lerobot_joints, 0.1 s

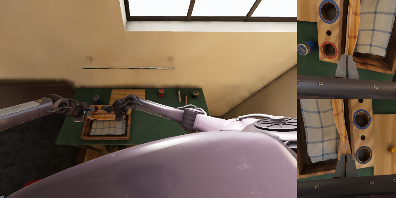R joints 29 7 -60 74 -40 -60 24, 465 86 132, 28 17 -94, 94 -27 23, 2. L joints 78 46 -123 82 -35 -8 20, 520 280 131, 22 -7 -97, -93 28 -23, 2. Torso joints 936. Base. Camera 123 -17 851, 49 -14 -86, -27 -96 0
{"right_j1.pos": 29.4, "right_j2.pos": 6.6, "right_j3.pos": -60.2, "right_j4.pos": 74.3, "right_j5.pos": -39.9, "right_j6.pos": -59.5, "right_j7.pos": 23.8, "right_grip.pos": 2, "left_j1.pos": 78.1, "left_j2.pos": 45.9, "left_j3.pos": -122.7, "left_j4.pos": 82.3, "left_j5.pos": -35.4, "left_j6.pos": -7.9, "left_j7.pos": 19.8, "left_grip.pos": 2, "t1.pos": 935.8, "forward.pos": 0.0, "left.pos": 0.0, "turn_left.pos": 0.0}

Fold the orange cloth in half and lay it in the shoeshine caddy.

{"right_j1.pos": 27.3, "right_j2.pos": 5.6, "right_j3.pos": -61.6, "right_j4.pos": 71.0, "right_j5.pos": -38.2, "right_j6.pos": -56.7, "right_j7.pos": 23.2, "right_grip.pos": 0, "left_j1.pos": 73.3, "left_j2.pos": 44.8, "left_j3.pos": -120.9, "left_j4.pos": 79.3, "left_j5.pos": -36.7, "left_j6.pos": -8.2, "left_j7.pos": 18.9, "left_grip.pos": 0, "t1.pos": 936.4, "forward.pos": 0.0, "left.pos": 0.0, "turn_left.pos": 0.0}
